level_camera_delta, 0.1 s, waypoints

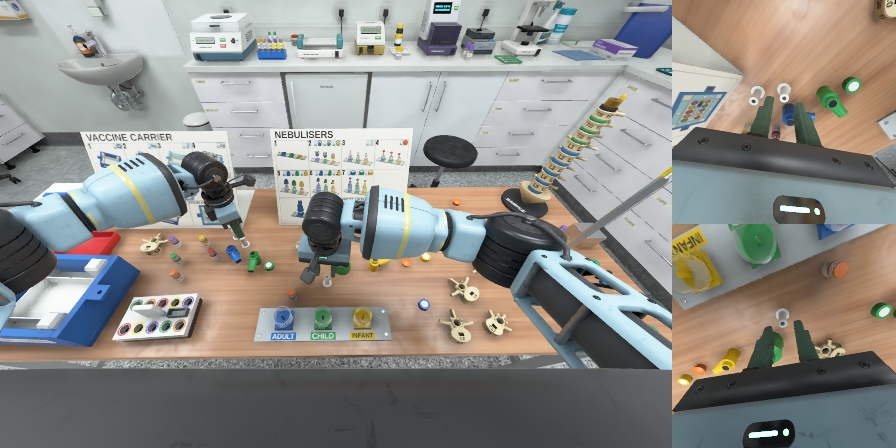R -27 515 271, -3 100 0, -99 -3 10, 28. L -286 515 405, 1 100 0, 52 -1 -86, 29. Base. Head 0 50. Camera 592, 0 77 64, 100 0 0

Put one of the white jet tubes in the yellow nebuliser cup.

R500501499500500500500 L500501500500501500500 B500500500 E500498
